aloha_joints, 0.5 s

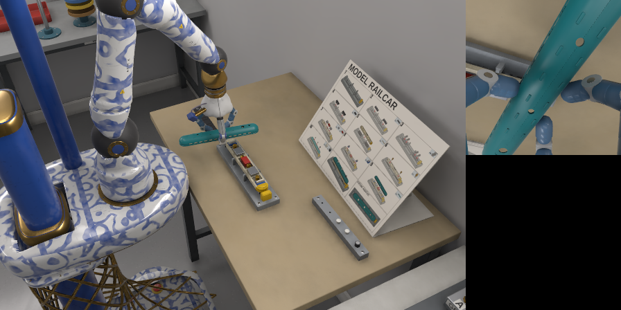R joints 6 8 21 136 -3 36 -62, 357 74 103, 1 2 -100, 19 98 2, 42, tips 0 -33 134, 23 14 132, -22 14 132. Torso joints 581. Base. Camera -10 -893 950, 29 68 -67, 91 -42 -3
[0.111, 0.134, 0.360, 2.369, -0.058, 0.633, -1.089, 0.29, 0.000, -0.033, 0.134, 0.023, 0.014, 0.132, -0.022, 0.014, 0.132, 0.581, 0.000, 0.000, 0.000]

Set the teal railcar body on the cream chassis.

[0.123, 0.176, 0.199, 2.313, -0.059, 0.636, -0.520, 0.19, 0.000, -0.028, 0.132, 0.021, 0.010, 0.130, -0.021, 0.010, 0.130, 0.581, 0.000, 0.000, 0.000]
